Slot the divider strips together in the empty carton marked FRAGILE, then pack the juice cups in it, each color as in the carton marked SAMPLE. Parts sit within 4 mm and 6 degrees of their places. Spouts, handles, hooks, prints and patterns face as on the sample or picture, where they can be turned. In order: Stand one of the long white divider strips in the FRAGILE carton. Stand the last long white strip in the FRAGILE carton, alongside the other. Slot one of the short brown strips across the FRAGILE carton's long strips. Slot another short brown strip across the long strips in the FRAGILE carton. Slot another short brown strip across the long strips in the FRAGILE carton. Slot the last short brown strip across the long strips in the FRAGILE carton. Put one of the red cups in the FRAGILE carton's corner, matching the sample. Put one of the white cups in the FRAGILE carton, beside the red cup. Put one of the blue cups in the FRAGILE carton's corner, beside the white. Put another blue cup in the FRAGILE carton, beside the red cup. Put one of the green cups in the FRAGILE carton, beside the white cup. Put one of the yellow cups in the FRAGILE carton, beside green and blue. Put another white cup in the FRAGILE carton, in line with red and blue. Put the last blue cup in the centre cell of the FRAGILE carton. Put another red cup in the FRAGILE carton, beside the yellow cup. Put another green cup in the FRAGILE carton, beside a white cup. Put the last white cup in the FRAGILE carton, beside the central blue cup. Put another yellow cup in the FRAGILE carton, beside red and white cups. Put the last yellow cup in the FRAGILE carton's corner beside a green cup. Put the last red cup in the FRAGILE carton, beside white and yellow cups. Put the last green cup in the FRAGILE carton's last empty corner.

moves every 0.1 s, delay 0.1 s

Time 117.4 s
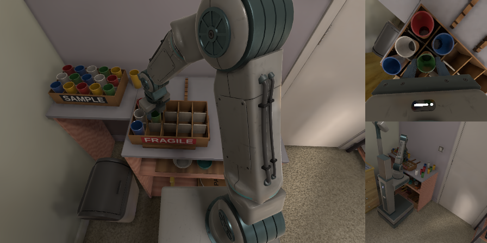C555 R468651368486598515574500568048e515530312 E500554

hold
R500502499500500500519
hold
hold
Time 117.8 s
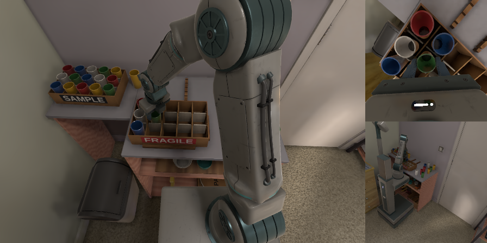C555 R468651368486598516574500568062e515530312 E500554

hold
R500499500
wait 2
R500490500
R499479502
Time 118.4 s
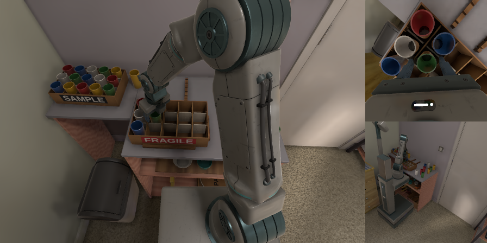C555 R468651368486598515574500568067e515530312 E500554

R495471511500501501500
R490470521500503501500
R485480531501508501500
R481491537502514502500
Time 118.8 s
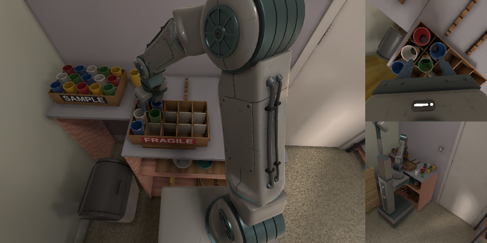C555 R464640375486598516576500565067e517529309 E500554

R480498540503517502500
R481499539504518502500
R482499538504518502500
R482499539504518502500
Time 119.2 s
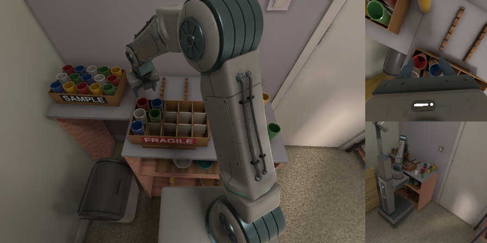C555 R456638391488596524590500544067e509534316 E500554

R482500539504518502500
R482500538505518501500
R483499538505518501500
R483499538504518501500
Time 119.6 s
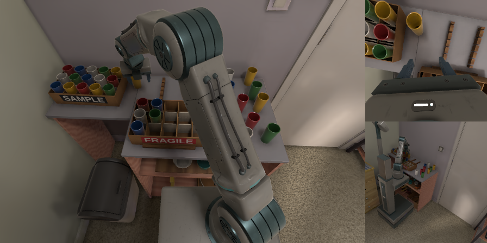C555 R448638408494595532598500519067e498543323 E500554

R483500539504518501500
R483500539505518500500
R483501538504516500500
R483503536504514500500
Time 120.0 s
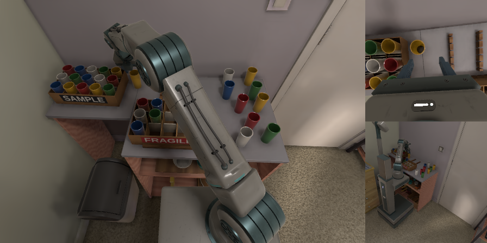C555 R441638424503593538600500492067e487557330 E500554

R488507529503509500500
R491509518502504500500
R497505509
hold
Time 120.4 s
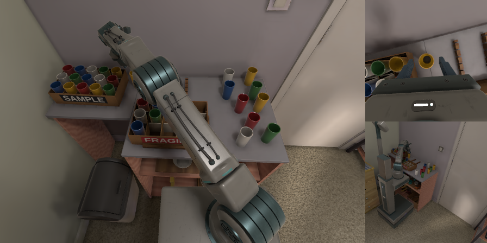C555 R436642435508591540598500480067e480577338 E500554

hold
hold
hold
R500505500
R500511501
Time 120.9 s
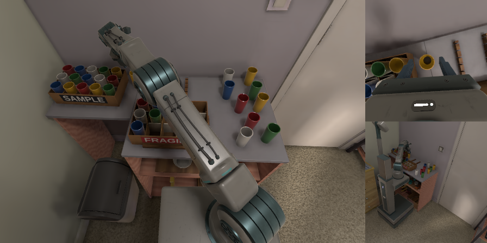C555 R436642435508591540598500480067e480578338 E500554

R500517501
R500519501
R500518500
R500513500
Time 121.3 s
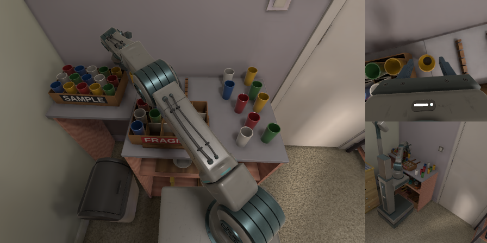C555 R436648435508591540598500480067e479580339 E500554

R501506499
R501502499
hold
hold
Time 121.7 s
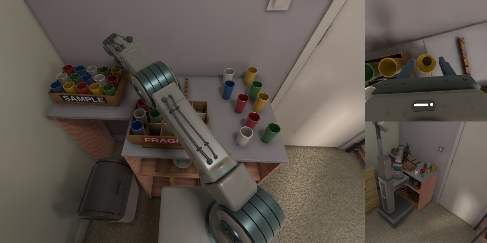C555 R436652435508591540598500480067e479581339 E500554

R500499500500500500478
R500499500
hold
hold
